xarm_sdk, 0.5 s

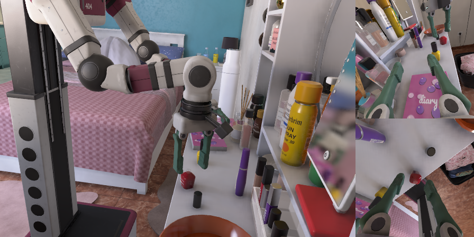R 476 -323 64, 0 0 -100, -84 -55 0, 48. L 527 -85 81, 37 -92 -14, -93 -36 -11, 58. Camera 503 -870 375, -11 93 -35, 99 14 6
right.set_servo_cartesian([476.4, -322.7, 64.2, 179.8, 0.2, -56.7])
right.set_gripper_position(411)
left.set_servo_cartesian([527.3, -85.2, 80.7, -142.2, -80.0, -106.4])
left.set_gripper_position(494)

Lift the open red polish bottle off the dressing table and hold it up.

right.set_servo_cartesian([474.2, -324.2, 31.8, 180.1, -0.1, -55.1])
left.set_servo_cartesian([527.3, -85.3, 80.5, -142.3, -79.9, -106.3])
